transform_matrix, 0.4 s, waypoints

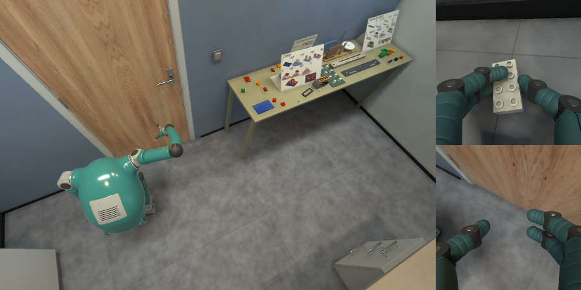R 428 -397 573, 39 44 -81, 64 -76 -10, 43, tips 0 -31 146, 12 30 147, -12 30 147. L 314 397 25, 73 35 -58, 29 -94 -20, 18, tips 0 19 145, 12 -8 143, -12 -23 147. Base. Camera -582 -538 2096, 44 -18 -88, -32 -95 4
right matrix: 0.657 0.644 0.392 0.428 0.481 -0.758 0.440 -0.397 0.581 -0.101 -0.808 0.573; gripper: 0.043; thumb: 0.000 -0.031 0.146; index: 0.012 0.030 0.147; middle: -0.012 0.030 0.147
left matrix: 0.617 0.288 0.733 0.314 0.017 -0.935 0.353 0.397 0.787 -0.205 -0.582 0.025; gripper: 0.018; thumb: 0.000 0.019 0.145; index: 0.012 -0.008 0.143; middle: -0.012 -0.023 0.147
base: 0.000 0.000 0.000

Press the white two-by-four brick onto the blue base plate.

right matrix: 0.657 0.644 0.392 0.428 0.481 -0.758 0.440 -0.397 0.581 -0.100 -0.808 0.574; index: 0.012 0.030 0.146; middle: -0.012 0.030 0.146
left matrix: 0.617 0.288 0.733 0.315 0.017 -0.935 0.353 0.399 0.787 -0.206 -0.581 0.064; gripper: 0.004; thumb: 0.000 0.012 0.143; index: 0.012 -0.010 0.144; middle: -0.012 -0.010 0.143
